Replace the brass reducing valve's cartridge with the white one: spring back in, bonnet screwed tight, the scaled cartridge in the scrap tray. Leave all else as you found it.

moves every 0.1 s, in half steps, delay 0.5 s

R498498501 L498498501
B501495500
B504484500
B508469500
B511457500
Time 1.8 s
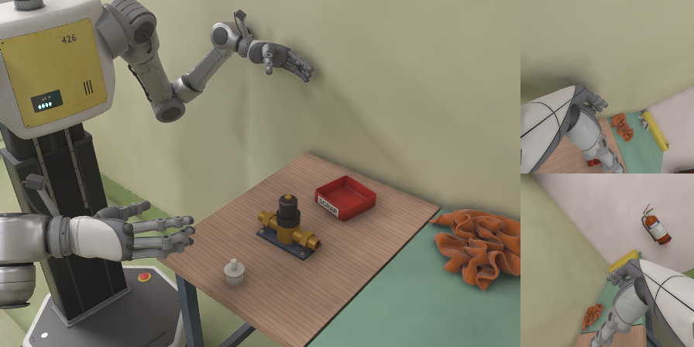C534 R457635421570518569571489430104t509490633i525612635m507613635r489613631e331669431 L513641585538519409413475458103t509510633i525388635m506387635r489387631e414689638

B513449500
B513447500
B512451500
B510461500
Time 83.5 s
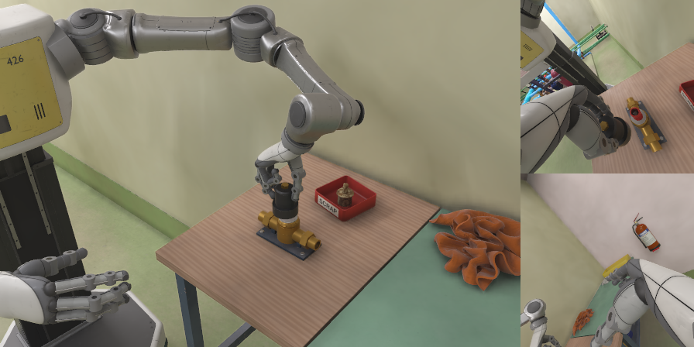C534 R438635391570518569571489431104t509490633i525612635m507613635r489613631e311669400 L508670487514599494590485459036t514476634i527423636m507423635r489453560e491602552

L500510517500468500500t502476494m500511496
L500506511498484501500t502475493i498514496
L498502505t502475493m500512496
Lt502475493
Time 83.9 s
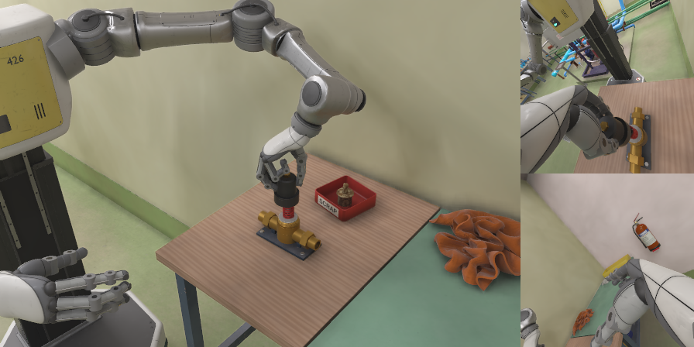C534 R438635391570518569571489430104t509490633i525612635m507613635r489613631e311669400 L509671497515599501598485509037t514476634i526423636m506423635r489453560e490603568

Lt502473493i498515497
Lt502472492i498515496m500513495
Lt502472492
Lt502473492
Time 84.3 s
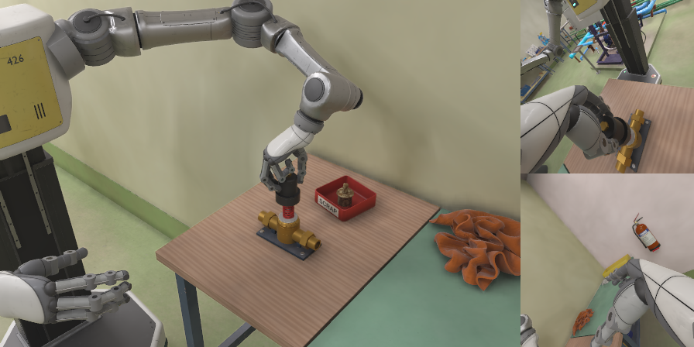C534 R438635391570518569571489430104t509490633i525612635m507613635r489613631e311669400 L510673500514599503596486524036t514476634i526423635m506424635r489453560e489603573

L497504499502500499500t502473492m500512496
L497516499501500497500t502473492
L497530499501500497500t502473492
L497540499t502473493
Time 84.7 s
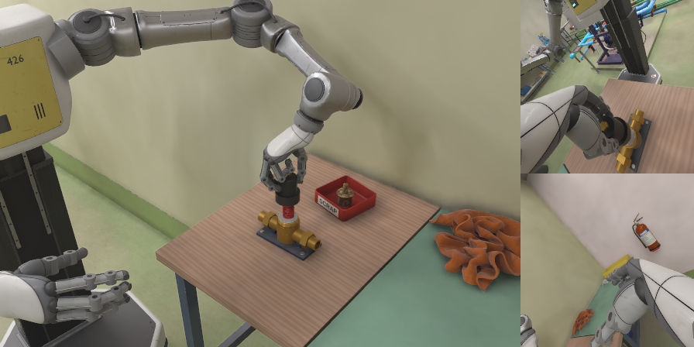C534 R438635391570518569571489430104t509490633i525612635m507613635r489613631e311669400 L509673500514599503596486524036t514476634i526423635m507424635r489453560e489603573

L497540499t502473493
L496534502t502473493
L496526502t502474493i497514497
L496518500t502475493m500511496
L496514500t502476494i498513497
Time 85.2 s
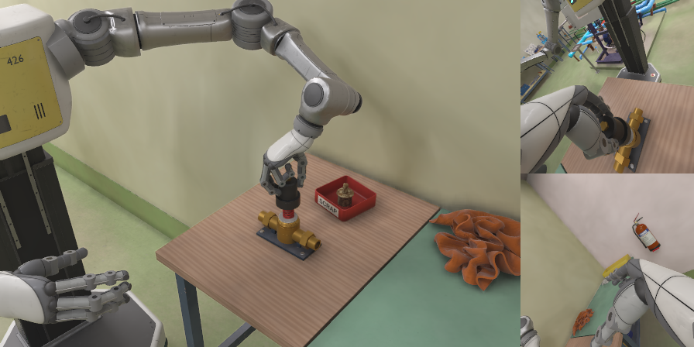C534 R438635391570518569571489430104t509490633i525612635m507613635r489613631e311669400 L510678499515599504596484524036t514476634i526423635m507424635r489453560e489606572

L496514502t502476494
L498510501t502475493i498514496
Lt502475494i498513497m499510497
L496502502t502474493m499511497
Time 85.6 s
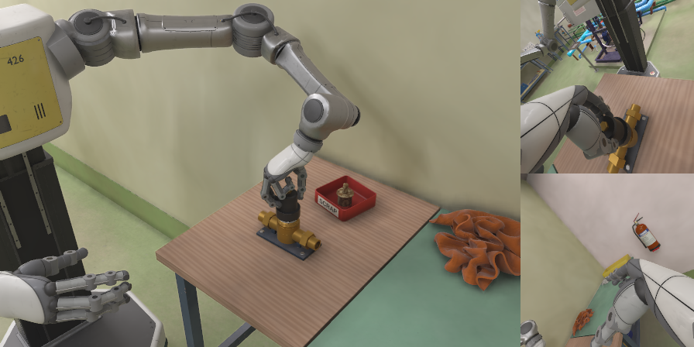C534 R438635391570518569571489430104t509490633i525612635m507613635r489613631e311669400 L510686499515599504596484524036t514476634i526423636m507424635r489453560e489609571

Lt503471492i498514497
Lt503471492
Lt503472492
Lt503473492
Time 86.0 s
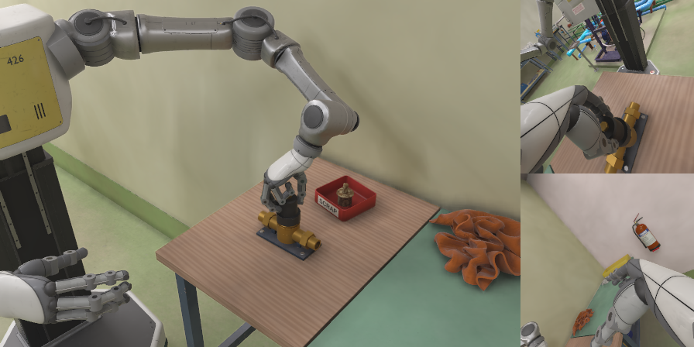C534 R438635391570518569571489430104t509490633i525612635m507613635r489613631e311669400 L510688499515599504596484524036t514477634i526424635m507424635r489453560e489610571

Lt502473493i498513497
Lt502474493m500510497
L496502502502514499500t502474493
L496502502501540497500t502474493
L495502504501570497500t502475493
L495502504500598496500t502475493
L498502505500612496500t502475493i498512497m500509497
L498502505498618496500t503473493
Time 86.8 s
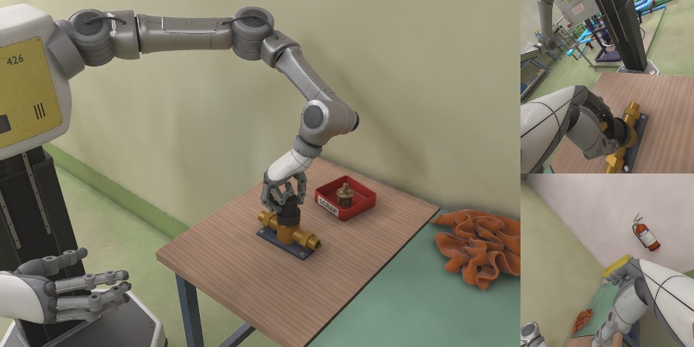C534 R438635391570518569571489430104t509490633i525612635m507613635r489613631e311669400 L509688499515599503597484520036t514477634i526424635m507424635r489453560e489610570

L500502504498618496500t503472493i498513497m500510497
L500502504498618496500t503470492
L502502504499618498500t503470492
L503502501499618498500t503471492
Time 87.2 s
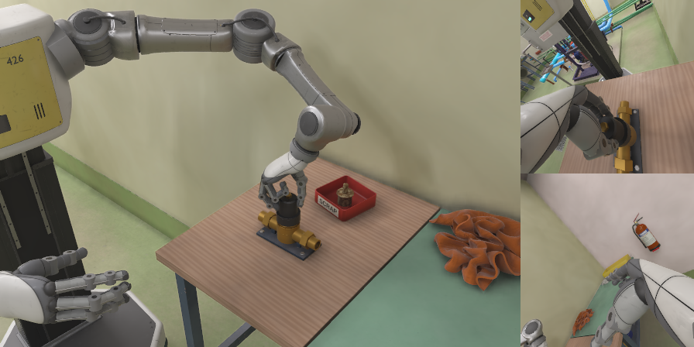C534 R438635391570518569571489430104t509490633i525612635m507613635r489613631e311669400 L509688500517598494593482467037t514477634i526424635m507425635r489453560e490609562

L503502501499618498500t503472492e499474509
L502502499500618500500t503472492
L501502497498618501500t503472493
L501502497498618501500t503472493
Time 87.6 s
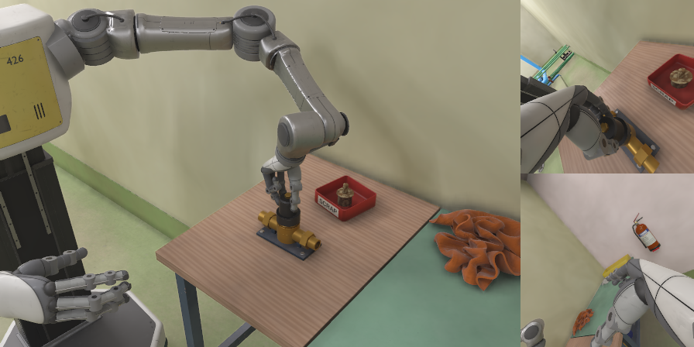C534 R438635391570518569571489431104t509490633i525612635m507613635r489613631e311669400 L510688500504598480524480405037t514478634i525424635m507425634r489453560e491605560

L500502496498618501500t502473493
L500502496498618501500t502473493e489478548
L498502494498618501500t502474493i498512497m500509498
L496502495499618503500t502474493
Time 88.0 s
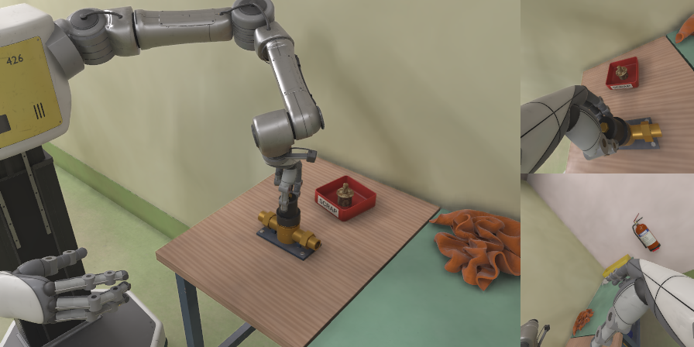C534 R437635391570518569571489430104t509490633i525612635m507613635r489613631e311669400 L510688500490598483452480414037t514477634i525424635m506424634r489453560e490599565

L494502496499616503500t502475493
L494504496499612503500t502473493i499513497m501510497
L492502497499602503500t502471492i499514497m501511497
L493502499499584503500t503470492
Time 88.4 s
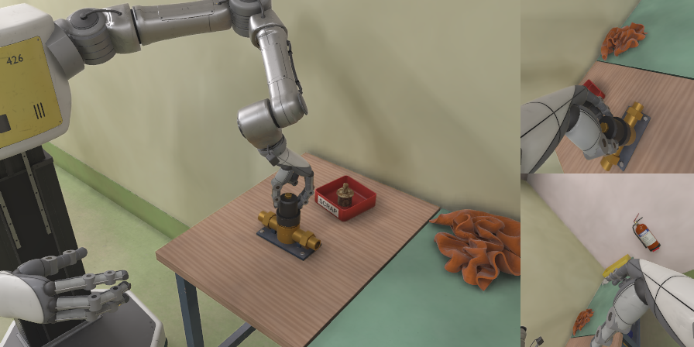C534 R437635391570518569571489431104t509490633i525612635m507613635r489613631e311669400 L510688500480598500402480492037t514477634i525424635m506424634r489453560e488594576

L495502498497560503500t503470492
L496502500499532503500t502471492
L496502500t502472492i498512497m500510497
Lt502473493m500509497
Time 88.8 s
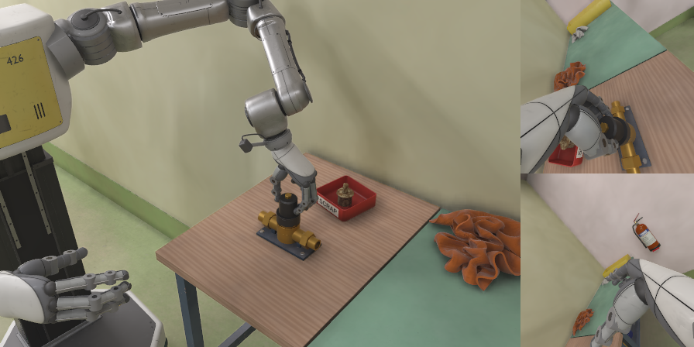C534 R438635391570518569571489430104t509490633i525612635m507613635r489613631e311669400 L510688499485598515427479565037t514477634i526424635m507424635r489453560e485593584

Lt502474493
Lt501484497i499507499m500505499
L496500500501498502500t500497500i500501500m500501500
L496500500501494502500t500501500i500499500m500499500e504494488
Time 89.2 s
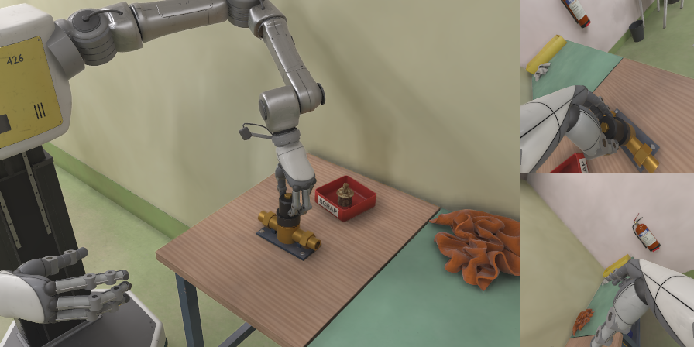C534 R438635391570518569571489430104t509490633i525612635m507613635r489613631e311669400 L510689499490598518448479583037t514478634i526424635m507424635r489453560e484594586

L496500502502488499500e504494488
L496498502502476499500i500499500m500499500
L496496502500458500500t500500499i500499500m500499500
L499496503500438500500t500503499i500496500m500496500
L500496504503414501500t499504500i500494500m500494501r500502504
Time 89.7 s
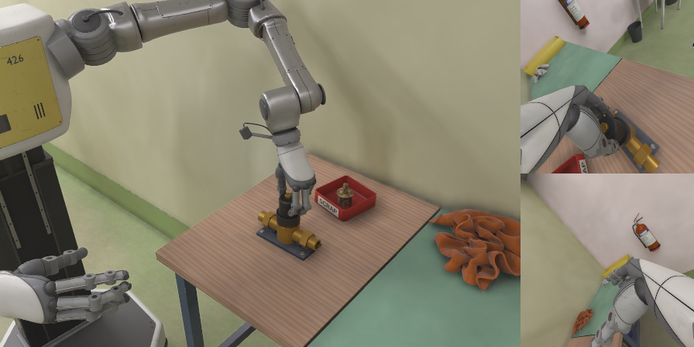C534 R438635391570518569571489430104t509490633i525612635m507613635r489613631e311669400 L510689499489598517447479583039t514479635i526424635m507424634r489453560e484594586

L500496504502398499500t500502500m500494500r500503507
L500496504501390497500m500498500r500503507
L500498504502390499500t500498500r500501506e517512441
L498498505502390499500r500500504
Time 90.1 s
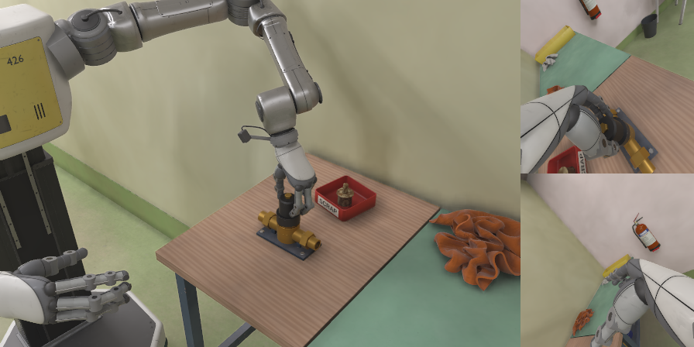C534 R438635391570518569571489430104t509490633i525612635m507613635r489613631e311669400 L510689499484598513425479563043t513481634i526422635m507421635r489453560e485592584

L495496504504390498500r500500503
L493498505504388498500
L493498503502390499500
L493498503500390500500
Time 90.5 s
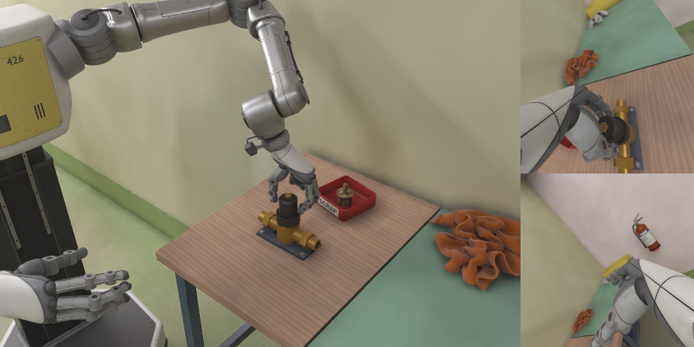C534 R438635391570518569571489430104t509490633i525612635m507613635r489613631e311669400 L510688500479598500402479501050t513483634i526417635m507416635r489457567e487593576

L493498503501390502500e506526457
L492498501501390502500e504522462
L491498499502390499500e504526472
L491498499502390499500
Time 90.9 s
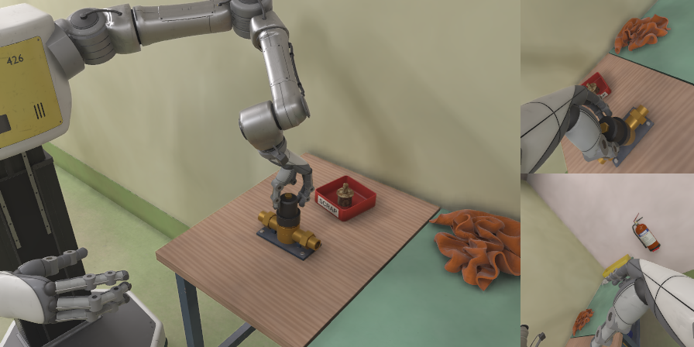C534 R438635391570518569571489430104t509490633i525612635m507613635r489613631e311669400 L510688500486598485433479428049t513482634i526416635m507417635r489457571e490598566

L493498499500390500500
L496498500498390501500
L495498498498392501500
L497498497500390500500
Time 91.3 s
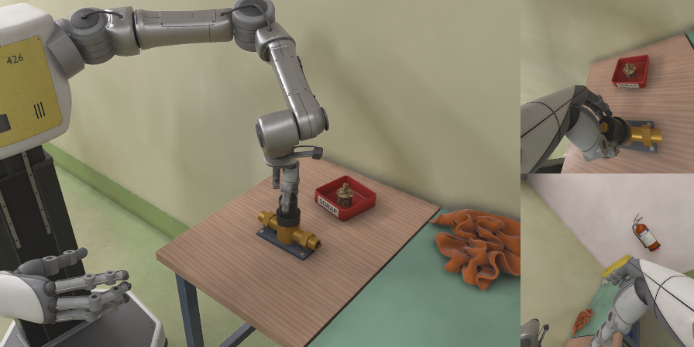C534 R438635391570518569571489430104t509490633i525612635m507613635r489613631e311669400 L510688500502598479507479402049t513482634i526416635m507417635r489457571e491603560

L497498497499390498500
L498498494497390499500
L498498496497390499500
L499498498497390499500e491490551
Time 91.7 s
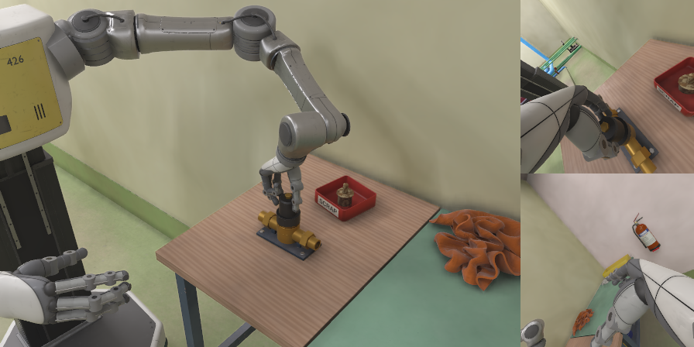C534 R438635391570518569571489430104t509490633i525612635m507613635r489613631e311669400 L509688500516598488576480439049t513482634i526416635m507417635r489457571e490608562

L501498497497390499500
L501496497497390499500
L501496497499398498500
L501496497498418496500
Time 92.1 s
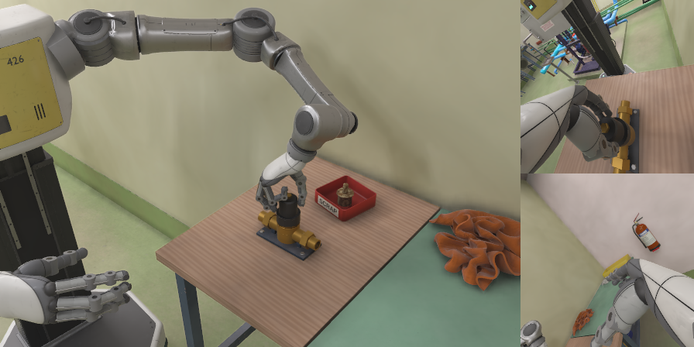C534 R438635391570518569571489430104t509490633i525612635m507613635r489613631e311669400 L509688499520598505597479514049t513482634i526416635m507417635r489457571e489610571

L501496497497442497500
L500496500497472499500
L498498501
hold
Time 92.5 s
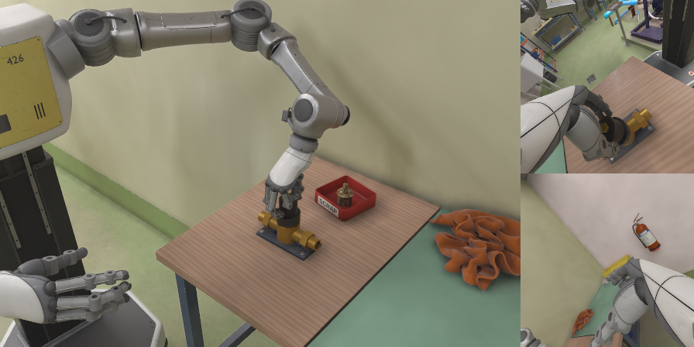C534 R438635391570518569571489430104t509490633i525612635m507613635r489613631e311669400 L509688499511598519556478580049t513482634i526416635m507417635r489457571e486605582

hold
Lt500498500i499503500m500502500
L496498502500504500500t501495500i499505500m500504500
L496498502500506500500
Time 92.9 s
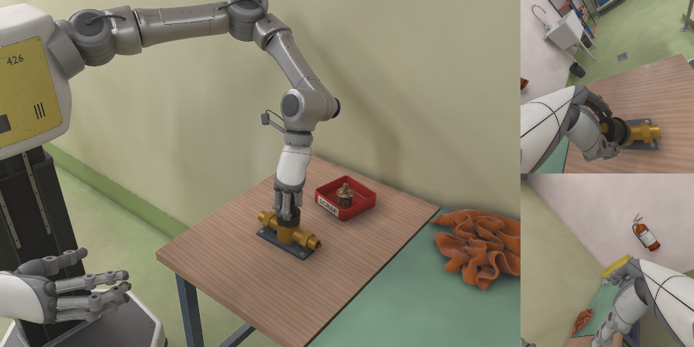C534 R438635391570518569571489430104t509490633i525612635m507613635r489613631e311669400 L510688499505598521524478595049t513482634i526416635m507417635r489457571e485603585

L496498500499506498500t501496500i500505500m500504500
L497498499499510498500t500501500i500505500m500504500
L497498499500518500500m500504501
L496498500500536500500t501490498i500504499m500503499
